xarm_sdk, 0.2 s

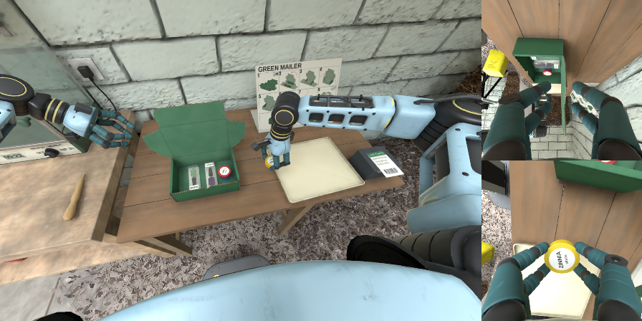R 435 -200 119, 0 -1 -100, 98 18 0, 35, tips 19 -25 130, 19 26 131, -19 25 131, -19 -25 131. L 554 260 231, 2 -71 -71, 100 3 0, 30, tips 18 23 131, 19 -23 131, -19 -23 131, -19 23 131. Base. Head -12 54. Camera 125 -15 593, 57 -12 -81, -21 -98 0
right.set_servo_cartesian([434.7, -200.5, 119.2, -179.8, 0.3, 100.6])
right.set_gripper_position(265)
right.move_thumb(18.7, -25.2, 130.4)
right.move_index(18.6, 25.9, 130.6)
right.move_middle(-18.6, 25.1, 130.7)
right.move_ring(-18.6, -24.6, 130.7)
left.set_servo_cartesian([554.2, 260.5, 231.1, 179.9, 45.1, 91.4])
left.set_gripper_position(227)
left.move_thumb(18.5, 23.0, 131.4)
left.move_index(18.6, -23.1, 131.1)
left.move_middle(-18.6, -23.0, 130.8)
left.move_ring(-18.6, 22.9, 131.4)
base.move(0.0, 0.0, 0.0)
head.move(-12.0, 54.0)

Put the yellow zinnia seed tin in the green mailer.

right.set_servo_cartesian([451.5, -126.6, 121.1, -179.9, -0.1, 96.4])
right.set_gripper_position(152)
right.move_thumb(18.3, -13.9, 127.5)
right.move_index(18.6, 7.0, 124.8)
right.move_middle(-18.6, 6.3, 125.0)
right.move_ring(-18.6, -6.1, 124.8)
left.set_servo_cartesian([554.2, 260.6, 231.2, 179.9, 45.2, 91.4])
left.set_gripper_position(228)
left.move_index(18.6, -22.7, 131.4)
left.move_middle(-18.6, -23.1, 130.7)
